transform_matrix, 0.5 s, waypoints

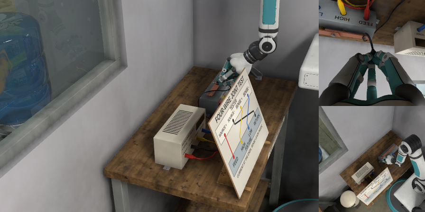R 504 -12 179, 70 11 -70, 43 72 54, 0, tips 0 -9 148, 17 1 150, 6 5 145, -4 4 150, -9 -5 152. Base. Camera -12 1611 1069, 38 -77 -51, -91 -42 -5
matrix: -0.569 0.429 0.701 0.504 0.682 0.722 0.112 -0.012 -0.458 0.542 -0.704 0.179; gripper: 0.000; thumb: 0.000 -0.009 0.148; index: 0.017 0.001 0.150; middle: 0.006 0.005 0.145; ring: -0.004 0.004 0.150; little: -0.009 -0.005 0.152
base: 0.000 0.000 0.000

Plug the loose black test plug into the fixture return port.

matrix: -0.578 0.422 0.699 0.466 0.679 0.723 0.126 -0.095 -0.452 0.548 -0.704 0.159; thumb: 0.000 0.003 0.141; index: -0.005 0.002 0.138; middle: -0.001 -0.002 0.139; ring: 0.007 -0.010 0.140; little: 0.012 0.004 0.141
base: 0.001 0.000 0.000
